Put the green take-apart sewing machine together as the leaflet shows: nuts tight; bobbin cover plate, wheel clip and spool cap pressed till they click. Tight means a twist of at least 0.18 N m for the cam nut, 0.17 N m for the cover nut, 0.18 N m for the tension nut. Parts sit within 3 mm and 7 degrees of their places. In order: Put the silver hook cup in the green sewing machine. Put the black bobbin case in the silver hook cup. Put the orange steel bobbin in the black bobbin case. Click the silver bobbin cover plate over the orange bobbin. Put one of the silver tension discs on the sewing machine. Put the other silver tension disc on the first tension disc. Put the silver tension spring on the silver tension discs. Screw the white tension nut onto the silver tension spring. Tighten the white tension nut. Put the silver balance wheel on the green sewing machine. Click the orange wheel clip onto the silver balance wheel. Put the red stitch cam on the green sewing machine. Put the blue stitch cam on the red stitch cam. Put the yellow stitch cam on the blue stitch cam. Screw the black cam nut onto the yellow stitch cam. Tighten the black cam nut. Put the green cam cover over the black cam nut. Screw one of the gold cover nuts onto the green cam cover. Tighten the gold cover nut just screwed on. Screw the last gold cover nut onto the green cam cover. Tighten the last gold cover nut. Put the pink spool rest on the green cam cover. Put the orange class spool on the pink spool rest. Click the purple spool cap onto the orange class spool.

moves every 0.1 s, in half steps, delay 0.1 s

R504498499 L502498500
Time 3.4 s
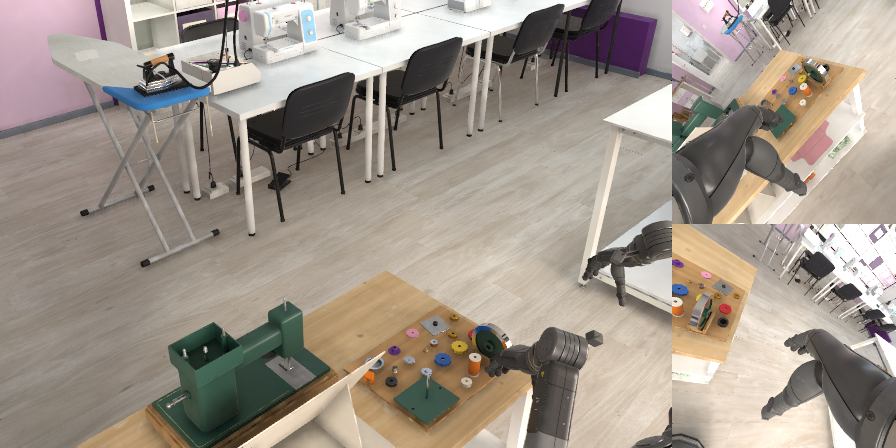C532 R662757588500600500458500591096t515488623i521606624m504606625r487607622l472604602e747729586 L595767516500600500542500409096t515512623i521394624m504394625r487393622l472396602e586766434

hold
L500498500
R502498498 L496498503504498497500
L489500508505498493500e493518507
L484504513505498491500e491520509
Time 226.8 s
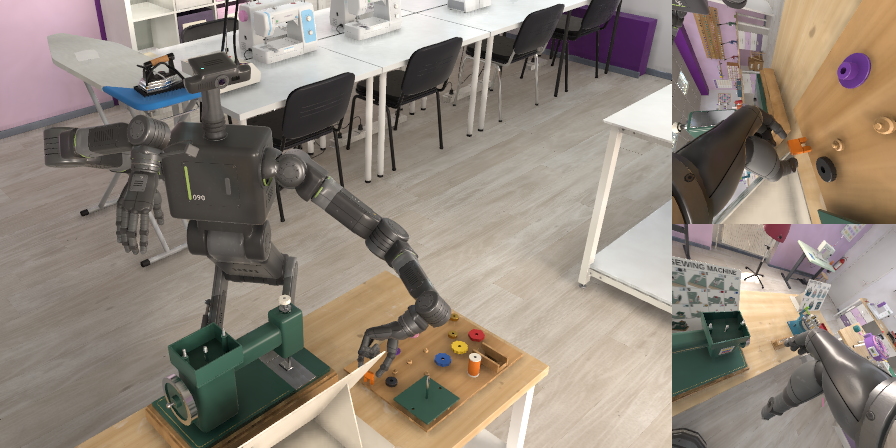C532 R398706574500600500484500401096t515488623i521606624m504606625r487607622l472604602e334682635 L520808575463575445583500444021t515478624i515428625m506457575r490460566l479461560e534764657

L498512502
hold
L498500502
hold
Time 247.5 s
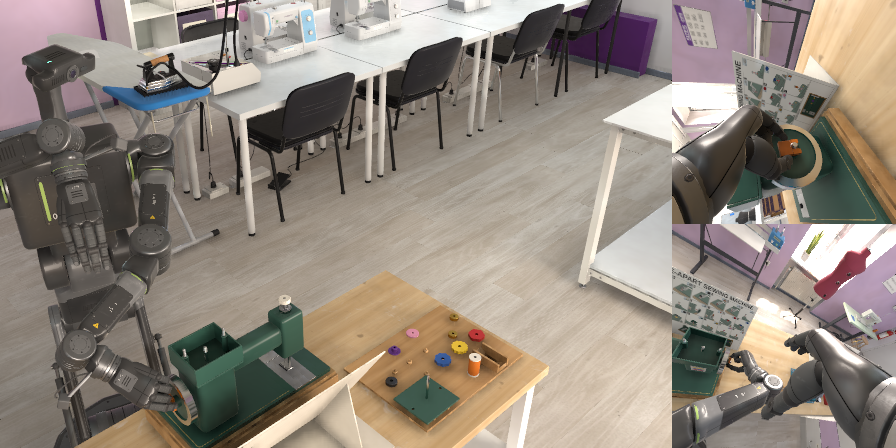C532 R384687531500600500542500409096t515488623i521606624m504606625r487607622l472604602e298663550 L408777518550574546430504571013t509472623i515433625m507455563r490457556l478458551e391725588

L501490504t500503500i500497500
L501482504
L501474504t503504500m500501505r500501502l500501501
L500468502t504503501m500501506r500502506l501502505
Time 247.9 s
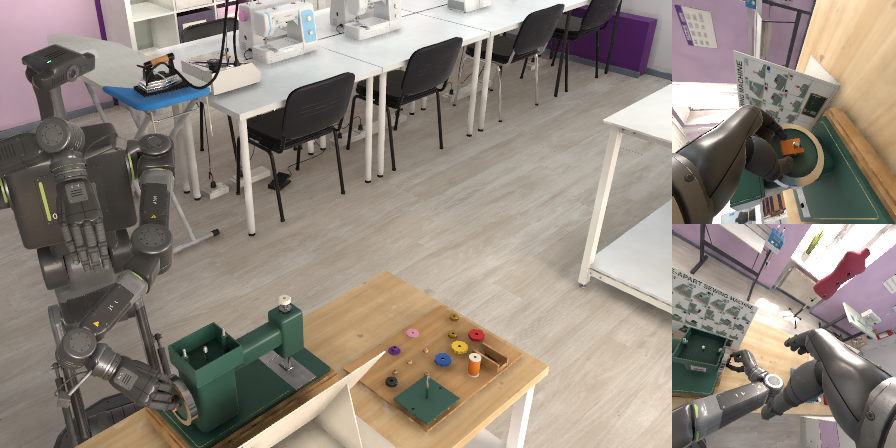C532 R384687532500600500542500409096t515488623i521606624m504606625r487607622l472604602e297663550 L408775519550574546430504571017t509474623i515430625m507455563r490457556l478458551e392725588

L500468502t504502501m500500506r500502505l500502504
L501470504t503501501m500500506r500501507l501502506
L501480504m500501505r500501505
Lr500501504l501500504
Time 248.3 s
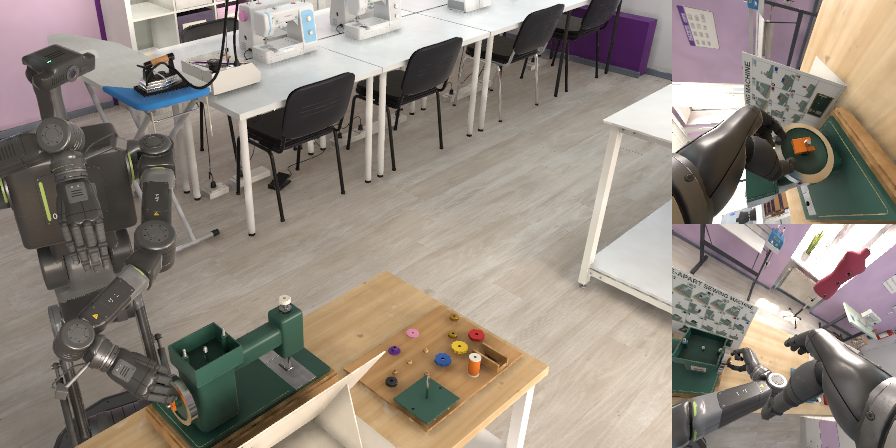C532 R384687531500600500542500409096t515488623i521606624m504606625r487607622l472604602e297663550 L408769518550574546430504571020t513477624i515429625m507455570r490459561l478461555e395722588

Lt501500500r500500502l500500502
L498498502m499500501r500500501
hold
hold
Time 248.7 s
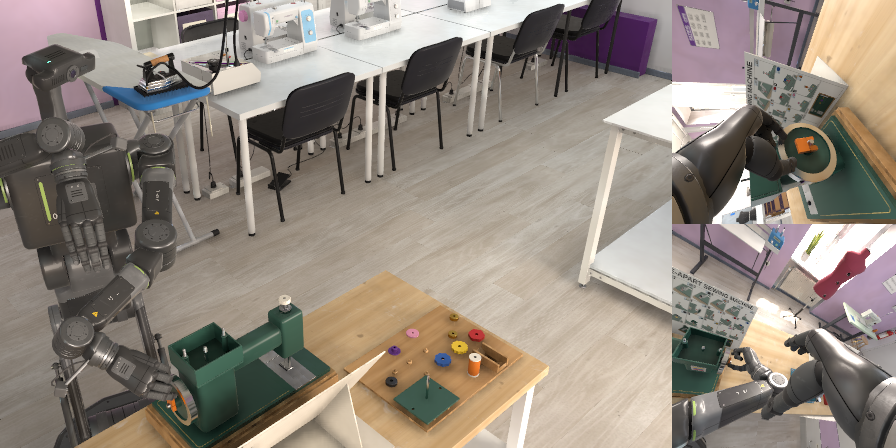C532 R384687531500600500542500409096t515488623i521606624m504606625r487607622l472604602e297663550 L408768518550574546430504571019t515477624i515429625m506457573r490460566l478461559e395722587

Lm500500501
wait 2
L499480504
L495462509
L483444521498500500500e528466496
L471440535499500504500e541460502
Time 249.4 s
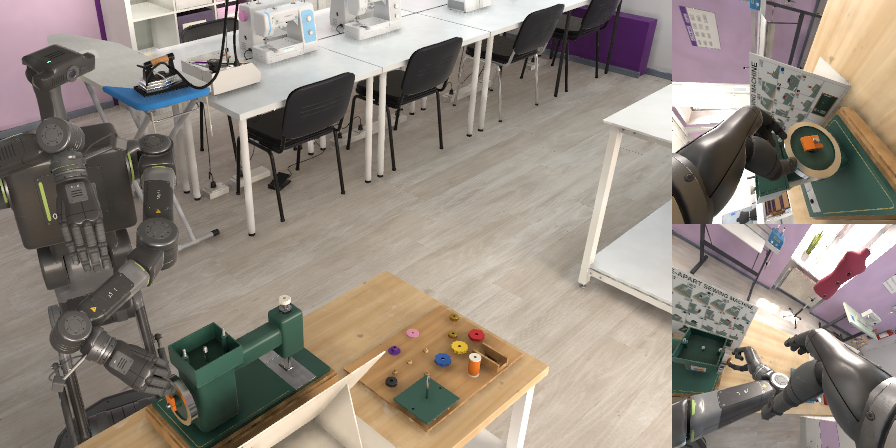C532 R384687531500600500542500409096t515488623i521606624m504606625r487607622l472604602e297663550 L407764519550574546430504571019t515477624i515429625m506457574r490460566l478461559e396721587

L458446555494502515500e564460510
L454462570492504530500e580462518
L456478582490504538500e594464532
L464492584490502540500e589476537
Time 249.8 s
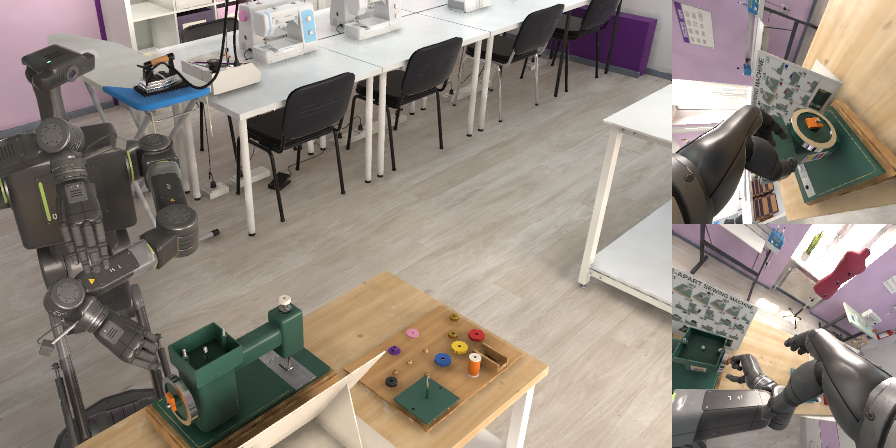C532 R384687531500600500542500409096t515488623i521606624m504606625r487607622l472604602e297663550 L398755530541582541431498573019t515477624i515429625m506457574r490460566l478461559e408713590

L470500583490502540500e583488542
L478506582492504542500e582492548
L484508581492504542500e582504556
L490510580492502542500
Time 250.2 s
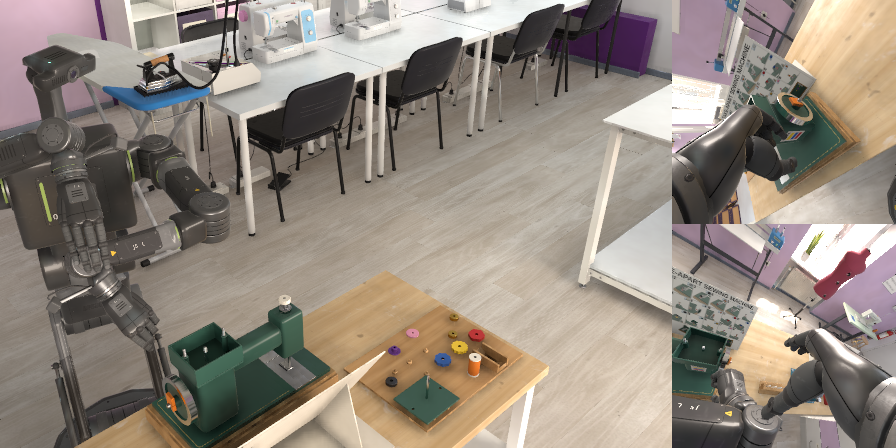C532 R384687532500600500542500409096t515488623i521606624m504606625r487607622l472604602e298663550 L393756543522592534435488575019t515477624i515429625m506457574r490460566l478461559e426710598

L496512580494502541500
L502516579495502543500
L506518578495502543500
L510518579494502541500
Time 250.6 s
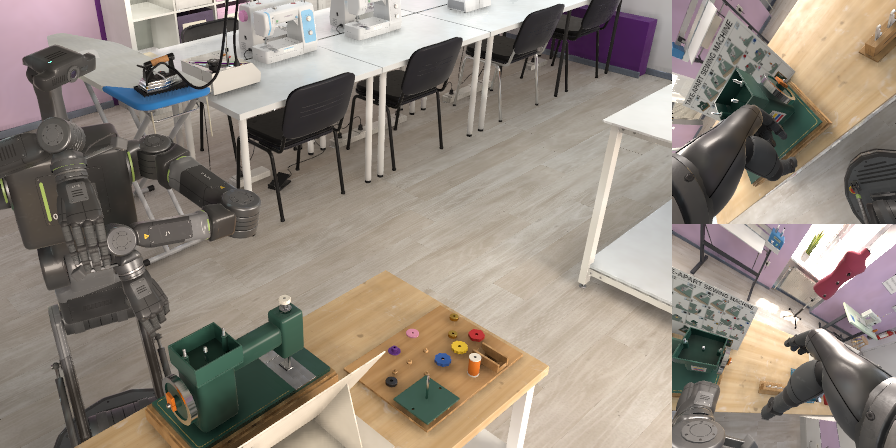C532 R384687532500600500542500409096t515488623i521606624m504606625r487607622l472604602e298663550 L391759561492596528443473578019t515477624i515429625m506457574r490460566l478461559e441715612

L516518580496502541500
L523518581498500543500
L529520583498498543500
L533520586500498540500
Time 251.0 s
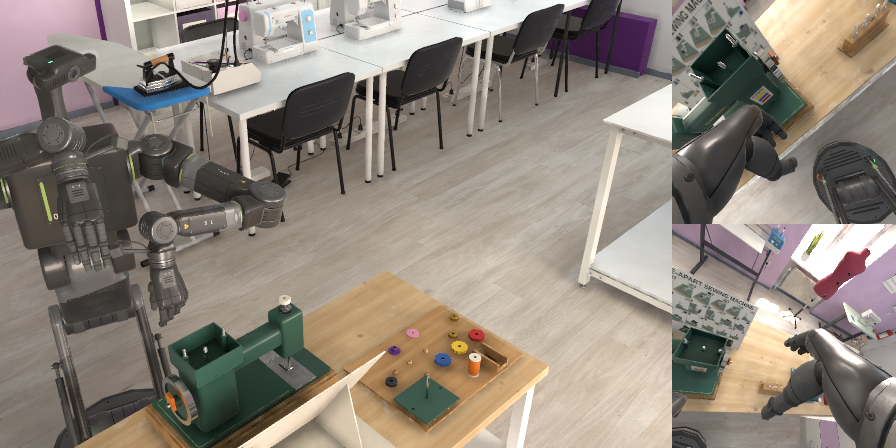C532 R384687532500600500542500409096t515488623i521606624m504606625r487607622l472604602e298663550 L394763576466590526453460579019t515477624i515429625m506457574r490460566l478461559e454722634

L543522593500496540500
L551522597502494540500
L562522600505492536500
L566520599508490527500
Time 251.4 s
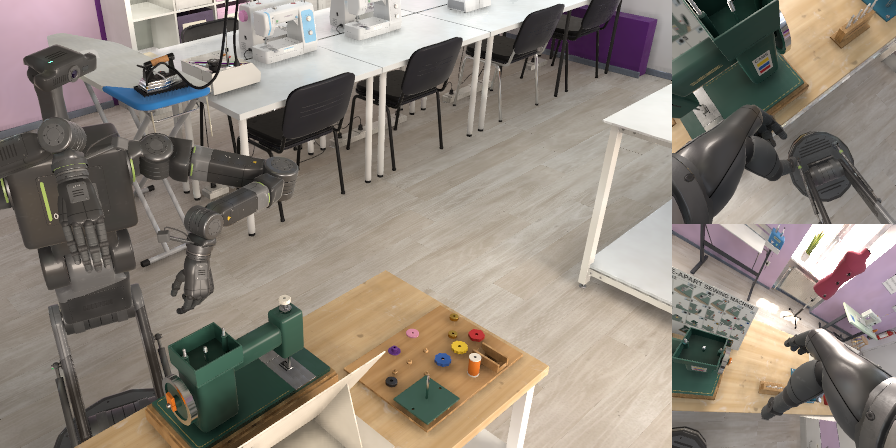C532 R384687532500600500542500409096t515488623i521606624m504606625r487607622l472604602e298663550 L402768595441577524464448577019t515477624i515429625m506457574r490460566l478461559e461721667

L569518595509486519500
L573516592512482510500
L578514589512478502500
L580512587513474494500
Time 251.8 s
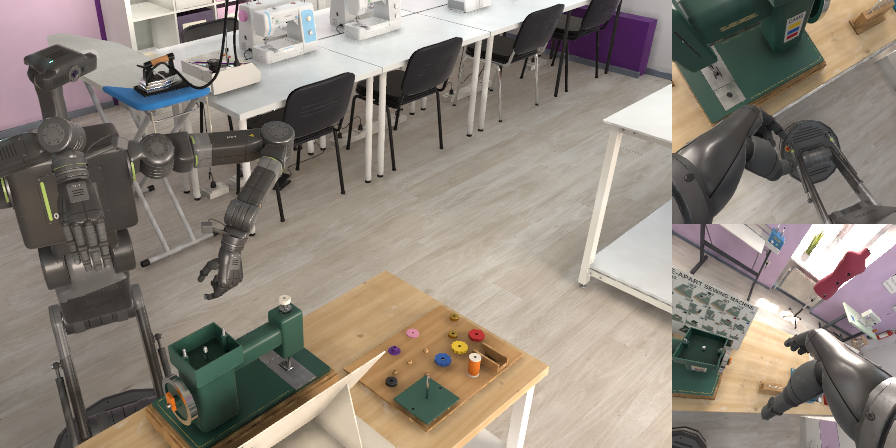C532 R384687532500600500542500409096t515488623i521606624m504606625r487607622l472604602e297663550 L416771614431568522463439570019t515477624i515429625m506457574r490460566l478461559e458707693

L582510583514472486500
L581506579513470478500e460438559
L573504570512472474500e463450548
L571502564512472472500e464454542
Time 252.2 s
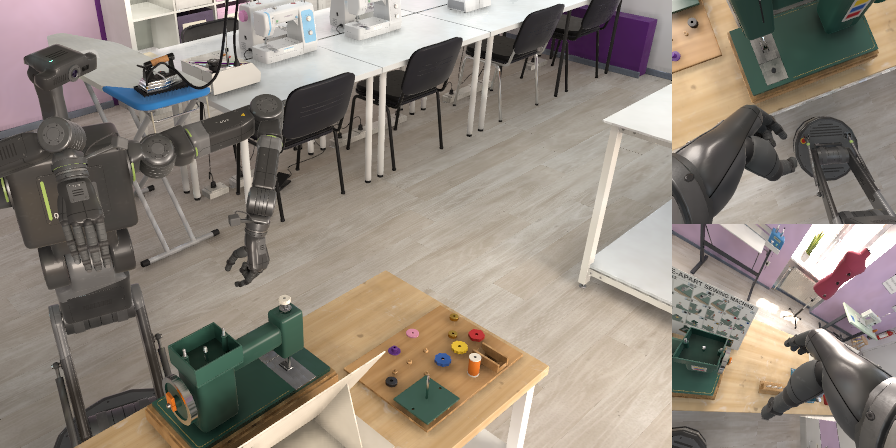C532 R384687532500600500542500409096t515488623i521606624m504606625r487607622l472604602e297663550 L433773630434574515444439555019t515477624i515429625m506457574r490460566l478461559e450693707

L565504557510472472500e467460535
L563502553508472470500
L562500549507474469500
L564500549507474469500
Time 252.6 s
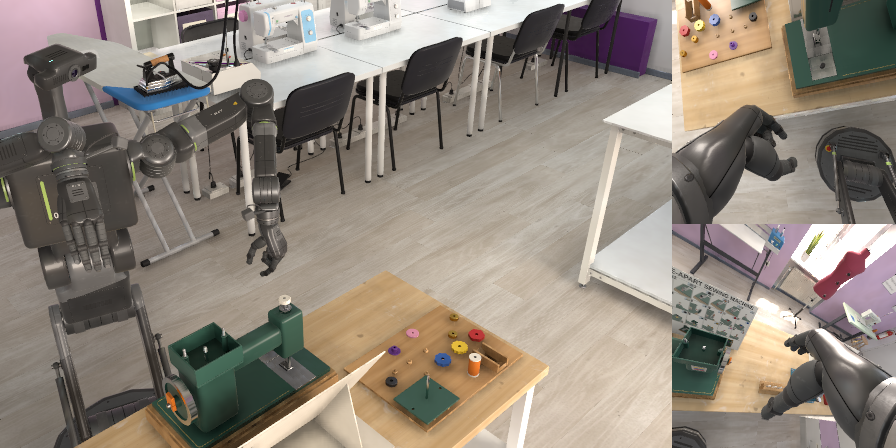C532 R384687532500600500542500409096t515488623i521606624m504606625r487607622l472604602e297663550 L447775641448585508423449539019t515477624i515429625m506457574r490460566l478461559e444684715

L564500545505474469500
L561500543503474467500
L561502543503474467500
L566502545503474467500
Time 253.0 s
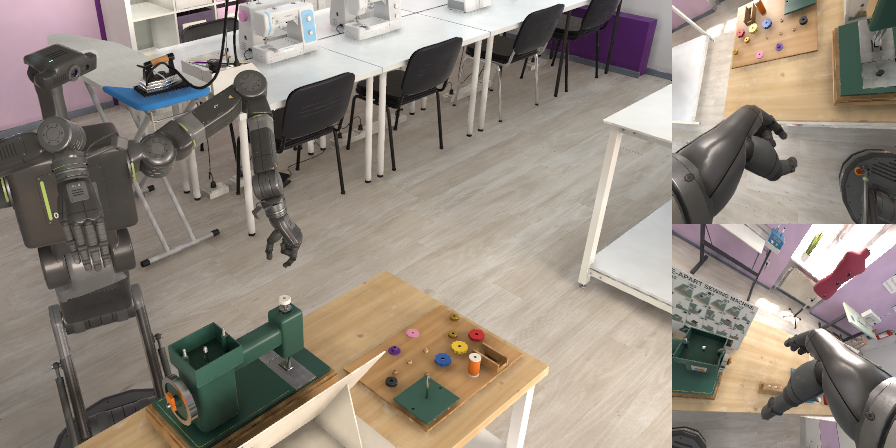C532 R384687532500600500542500409096t515488623i521606624m504606625r487607622l472604602e297663550 L461775650466594503408466522019t515477624i515429625m506457574r490460566l478461559e439679718

L570500544503474467500
L573500543503476467500
L580502544501476465500
L586504545499478468500
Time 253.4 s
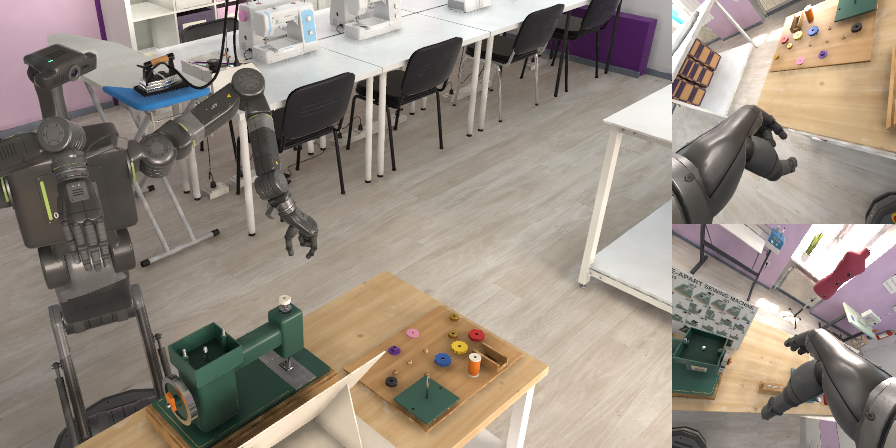C532 R384687532500600500542500409096t515488623i521606624m504606625r487607622l472604602e297663550 L476776659487599501401487505019t515477624i515429625m506457574r490460566l478461559e437678720

L596506548501486478500e505518503
L602508547
L606510546
L606514546
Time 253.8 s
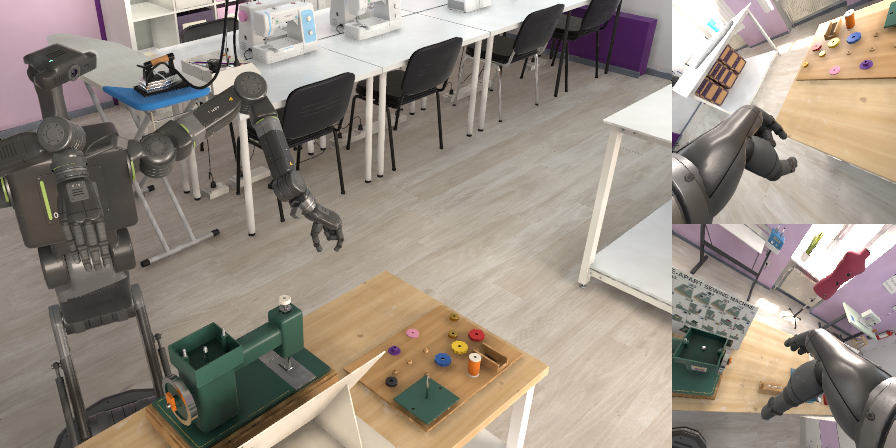C532 R384687532500600500542500409096t515488623i521606624m504606625r487607622l472604602e297663549 L496778669500600500400500497019t515477624i515429625m506457574r490460566l478461559e438681721

L605518540
L601526537
L583536528
L562544519
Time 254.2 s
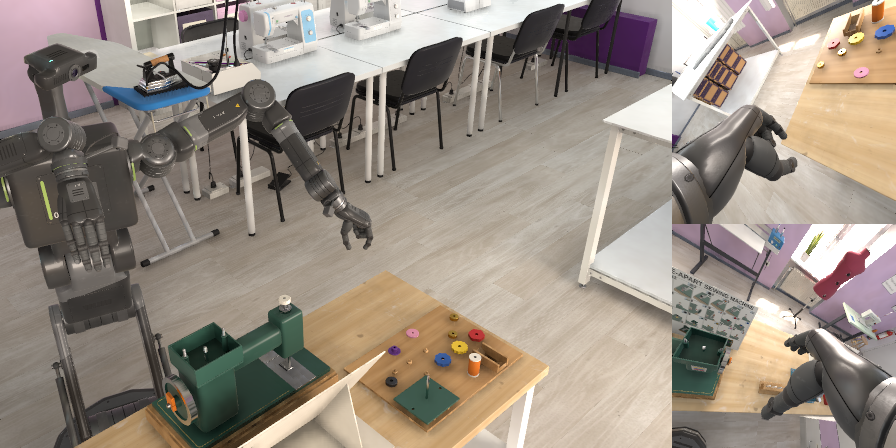C532 R384687532500600500542500409096t515488623i521606624m504606625r487607622l472604602e297663549 L517783677499600500400499497019t515477624i515429625m506457574r490460566l478461559e443684715

L536542509
L517536503
L504520501
hold
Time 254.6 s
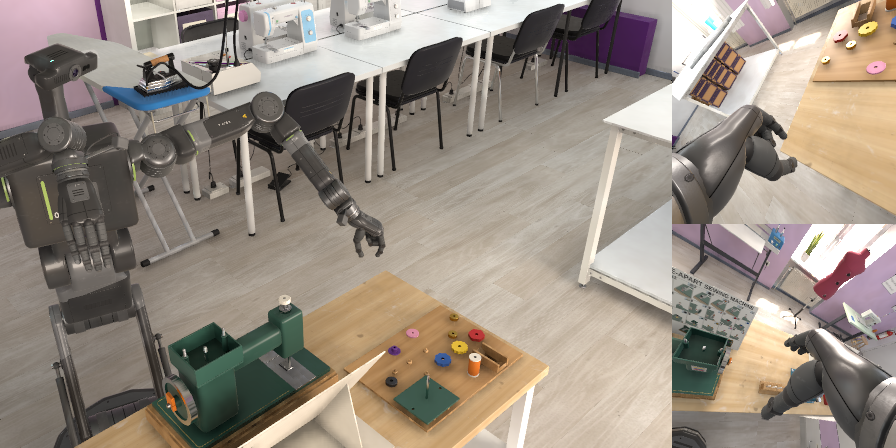C532 R384687532500600500542500409096t515488623i521606624m504606625r487607622l472604602e297663549 L524792679500600500400500497019t515477624i515429625m506457574r490460566l478461559e449691710

L498498498
hold
hold
hold
hold
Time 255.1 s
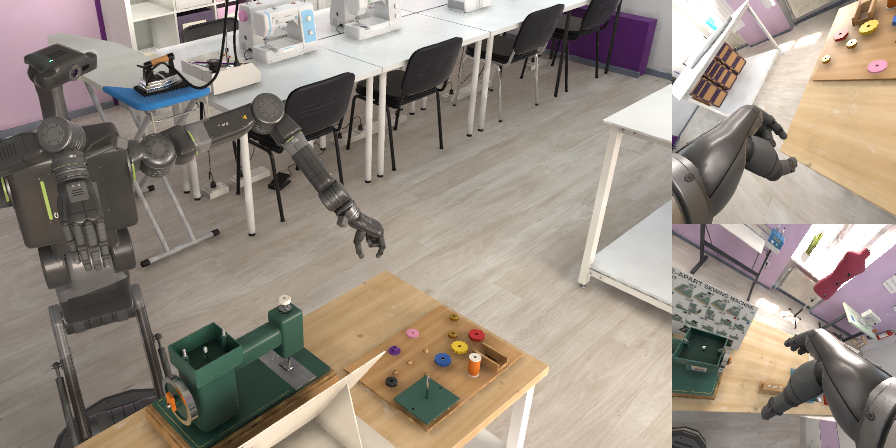C532 R384687532500600500542500409096t515488623i521606624m504606625r487607622l472604602e297663549 L525792679500600500400500497019t515477624i515429625m506457574r490460566l478461559e449692709

L495498497
hold
L495496497
hold
hold
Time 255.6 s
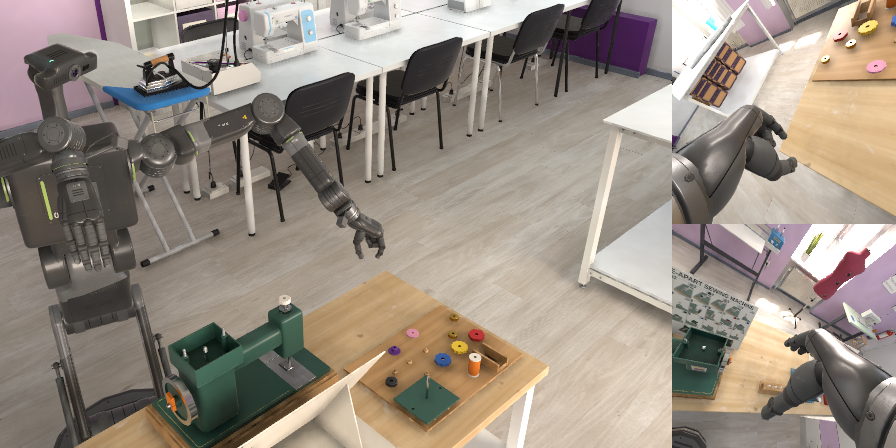C532 R384687532500600500542500409096t515488623i521606624m504606625r487607622l472604602e297663549 L524792678500600500400500497019t515477624i515429625m506457574r490460566l478461559e449692709

hold
B500501499
B498508493
B495518484
L502502502 B493529474
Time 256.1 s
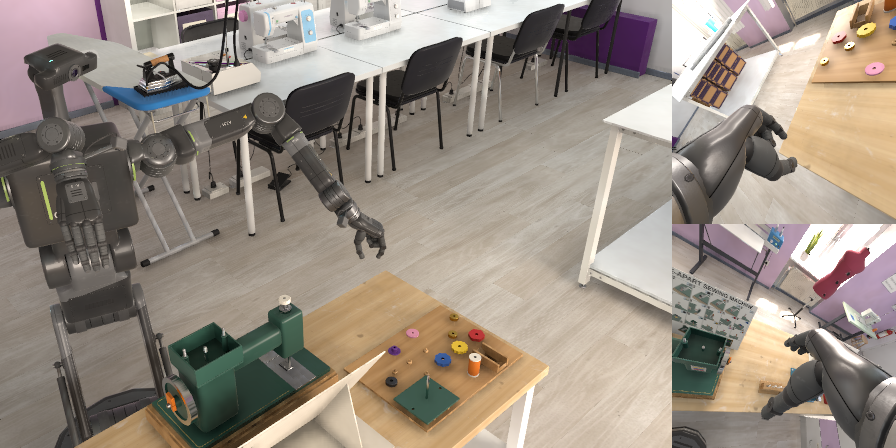C532 R383687532501600500541500409096t515488623i521606624m504606625r487607622l472604602e297663550 L526791677500600500400500498019t515477624i515429625m506457574r490460566l478461559e450692709

B491538467
B489545461
B488550456
B488553453
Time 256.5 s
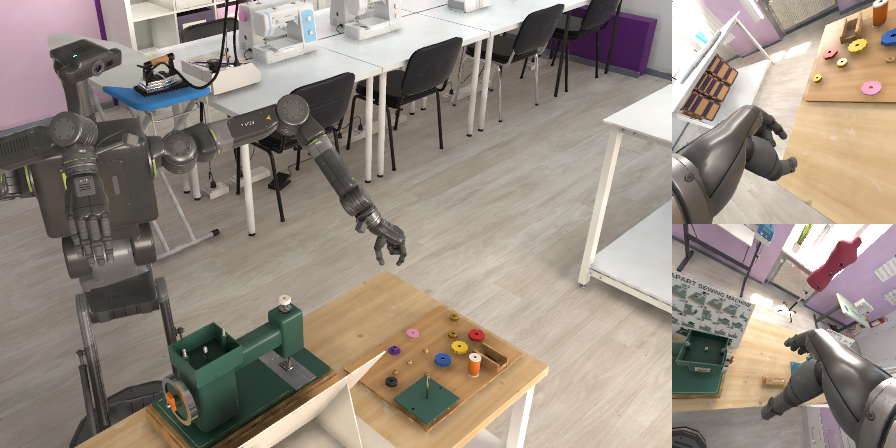C532 R386687538500600500532500405096t515488623i521606624m504606625r487607622l472604602e301663563 L542792668500600500400500508019t515477624i515429625m506457574r490460566l478461559e468692707

B488552454
B488549456
B490544461
B491537467
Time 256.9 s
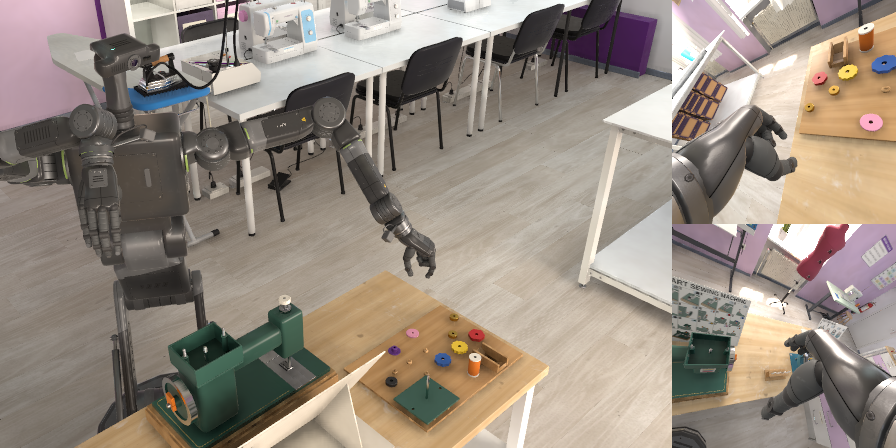C532 R390687545500600500519500402096t515488623i521606624m504606625r487607622l472604602e308663580 L561792653500600500402500521019t515477624i515429625m506457574r490460566l478461559e492692702

B493528476
B496517485
B498508492
B496507493
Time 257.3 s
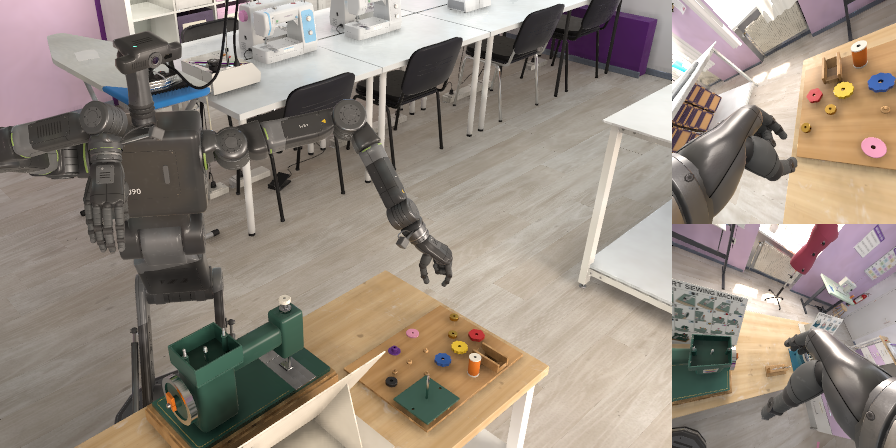C532 R391687548500600500513500401096t515488623i521606624m504606625r487607622l472604602e312663590 L569792645500600500404500527019t515477624i515429625m506457574r490460566l478461559e506691697

B490516485
B483528473
B477538463
B473545456
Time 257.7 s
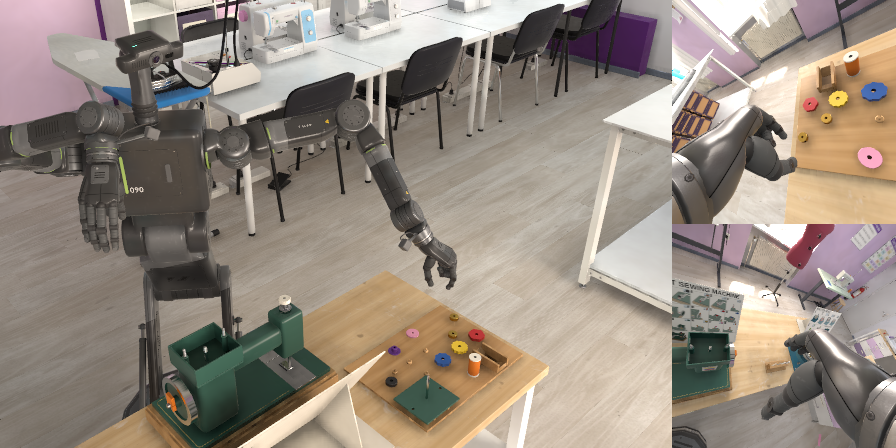C532 R389687551501600501507501400096t515488623i521606624m504606625r487607622l472604602e316663597 L573791638501600501405500533019t515477624i515429625m506457574r490460566l478461559e513692695

B471550452
B471551450
B472549452
B474544456
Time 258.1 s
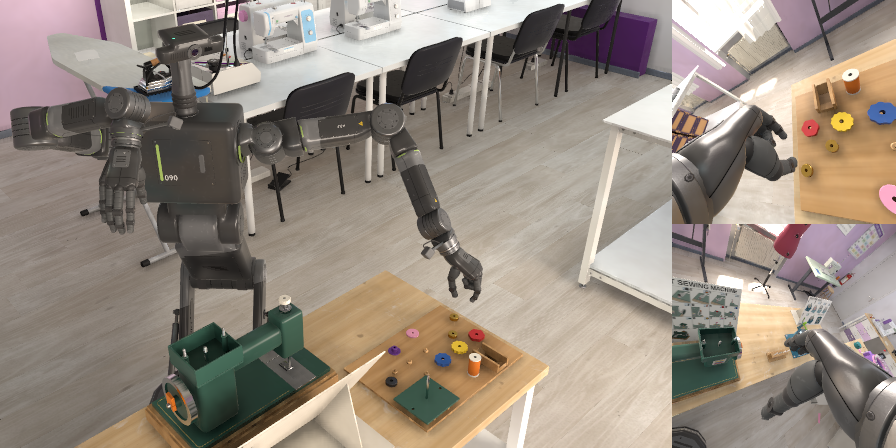C532 R395687565500600500493500400096t515488623i521606624m504606625r487607622l472604602e325663619 L588792626500600500411500545019t515477624i515429625m506457574r490460566l478461559e534692690

B478538463
B484528472
B490518482
hold
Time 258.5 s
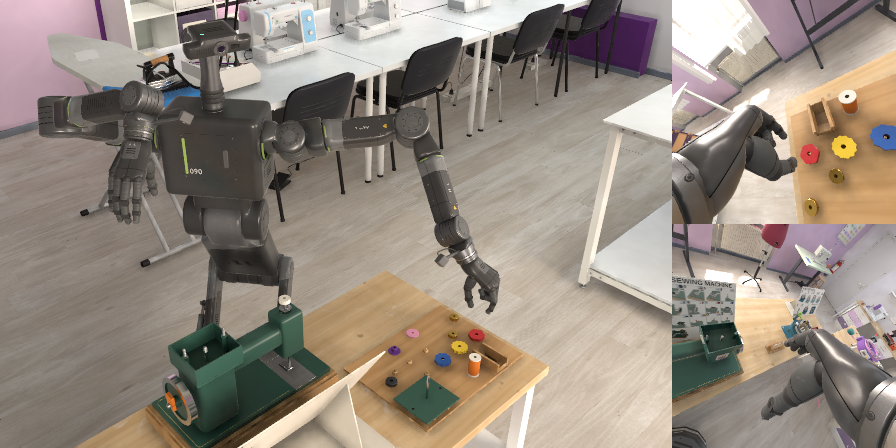C532 R397687574500600500484500401096t515488623i521606624m504606625r487607622l472604602e333663636 L595792615500600500416500554019t515477624i515429625m506457574r490460566l478461559e549691683

hold
hold
hold
hold
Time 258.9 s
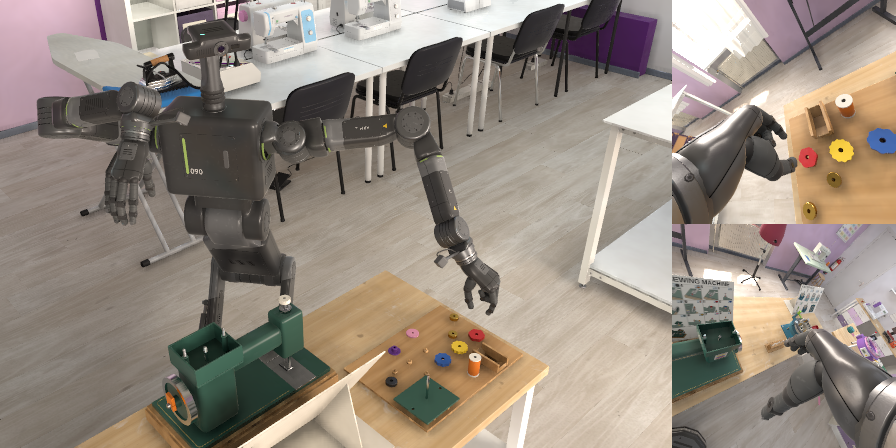C532 R395687573501600500483500401096t515488623i521606624m504606625r487607622l472604602e334663637 L594791613500600500416500554019t515477624i515429625m506457574r490460566l478461559e551691682

hold
hold
hold
hold
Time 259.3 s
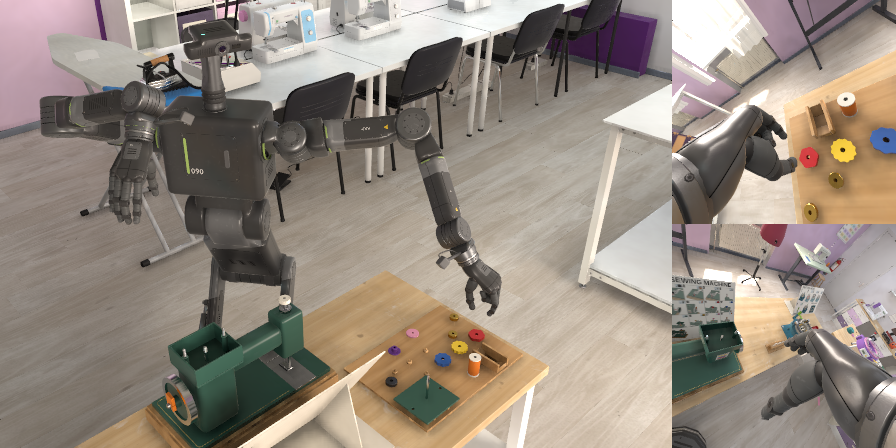C532 R397687573500600500483500401096t515488623i521606624m504606625r487607622l472604602e335663637 L596792614500600500416500554019t515477624i515429625m506457574r490460566l478461559e551692682

hold
hold
Li500499500
Lt500505501i501493501m500499506
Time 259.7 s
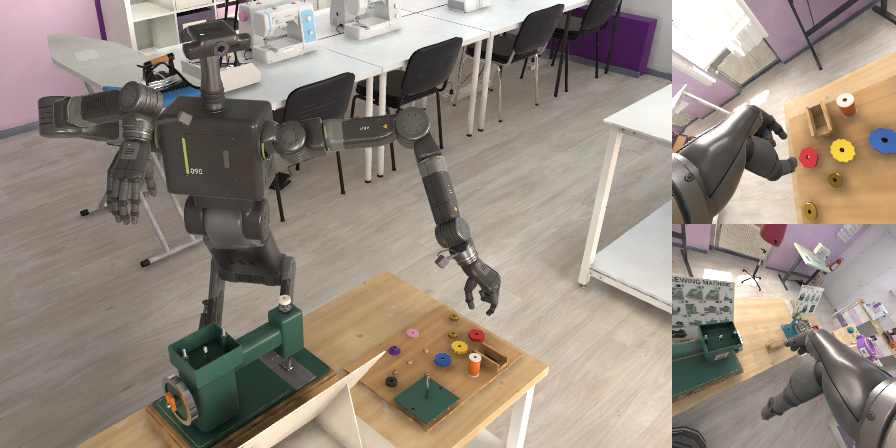C532 R396687573500600500483500401096t515488623i521606624m504606625r487607622l472604602e335663637 L595792614500600500416500554019t515477624i515429625m506457574r490460566l478461559e551692682

Lt500517502i502485502m499495525
Lt500527501i505475501m498471545
Lt501528498i506476499m499448544
Lt500520497i506481497m501448526
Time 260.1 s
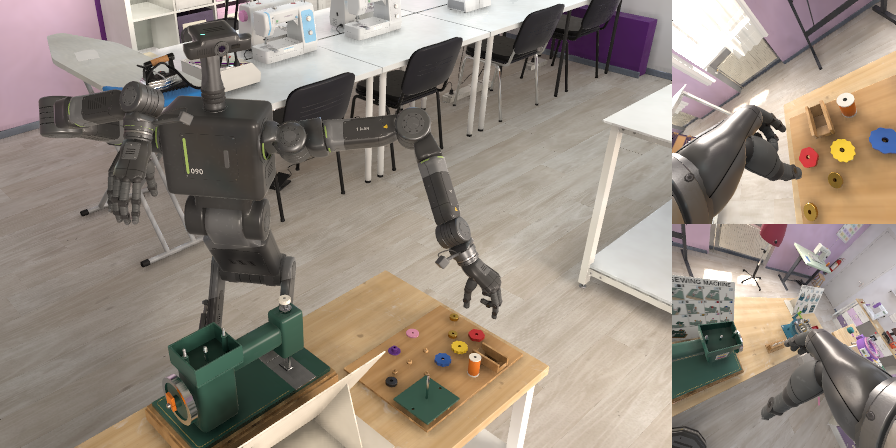C532 R396687573500600500483500401096t515488623i521606624m504606625r487607622l472604602e335663637 L595792614500600500416500554057t515498626i518408627m504444610r490460566l478461559e551692682

Li504490497m502462507
Lm502482500
hold
L502496498t500496501i501502500m500505499
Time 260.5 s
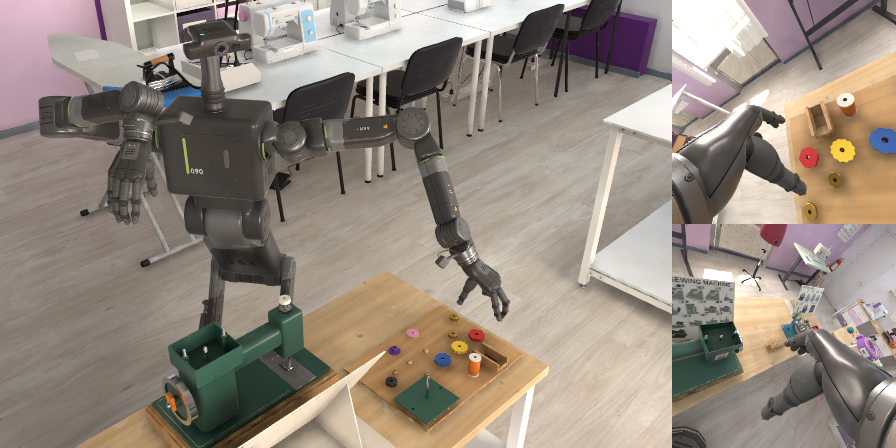C532 R396687573500600500483500401096t515488623i521606624m504606625r487607622l472604602e335663637 L595792614500600500416500554096t515512623i523397625m506397626r490460566l478461559e551692682

L515492490t500490502i501507500m500511500
L524488484500504498500t500485501i501508499m500511499
L524490484499514494500t500487500i500506499m500512500
L517492489498524490500t500491499i500507499m500512500
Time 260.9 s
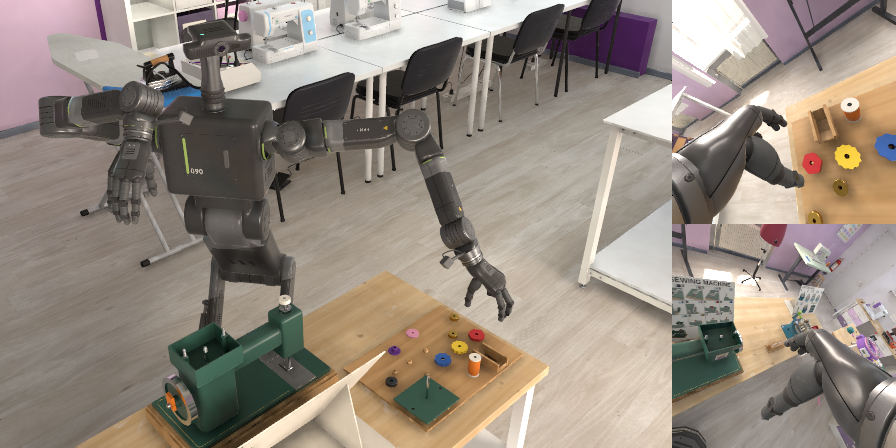C532 R396687573500600500483500401096t515488623i521606624m504606625r487607622l472604602e335663637 L599791612501600500417501556079t515500625i524407626m506406625r490460566l478461559e551692681

L513494492498532486500t500490500i500511500m500512500
L513494494498536484500t500494500i500504500m500502500
L513494494498538484500t500499500m500501500
L514498496498538484500t500497500i500503500m500502500
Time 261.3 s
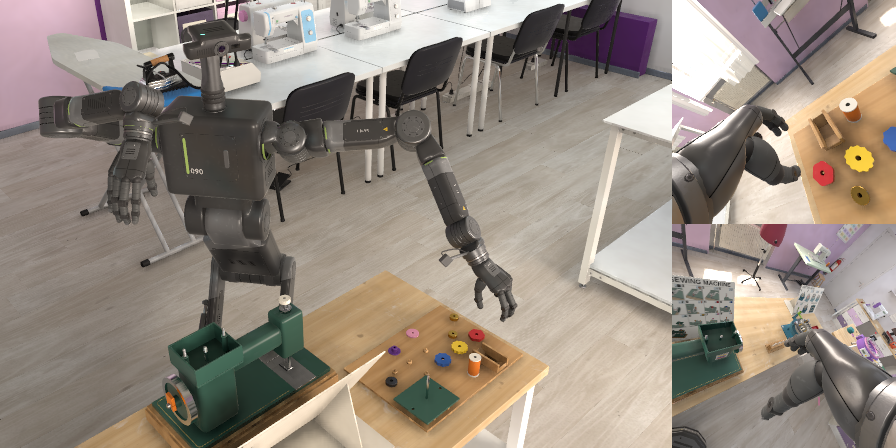C532 R396687573500600500483500401096t515488623i521606624m504606625r487607622l472604602e335663637 L602790610510599498432508573060t515490624i524415626m506416625r490460566l478461559e551693680

L514498496498538484500t501492500i500505500m500505500
L514500496498538484500t501500500i500500499m500501500
L514500498497540482500t500499500i500502500m500501500
L514504500497540482500i500502500
